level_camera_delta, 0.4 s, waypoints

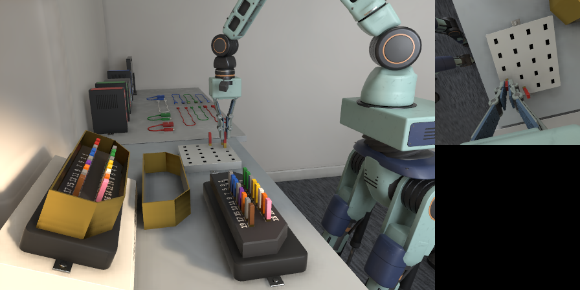R 21 318 1096, -1 100 -1, -98 -1 -20, 7. Base. Camera 394, 0 31 95, 100 1 0

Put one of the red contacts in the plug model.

R500435478500500500493 B500500500
